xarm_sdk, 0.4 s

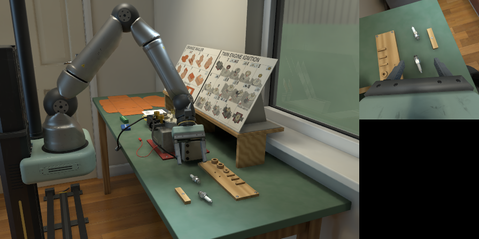R 446 -248 77, -9 -61 -79, -99 17 -2, 79. Base. Camera 42 -1212 539, 33 90 -29, 94 -35 0
arm.set_servo_cartesian([445.6, -248.1, 76.6, -178.6, -37.9, -100.8])
arm.set_gripper_position(609)
base.move(0.0, 0.0, 0.0)

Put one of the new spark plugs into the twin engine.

arm.set_servo_cartesian([448.2, -244.9, 58.9, -180.1, -44.8, -89.0])
base.move(0.0, 0.1, 0.0)
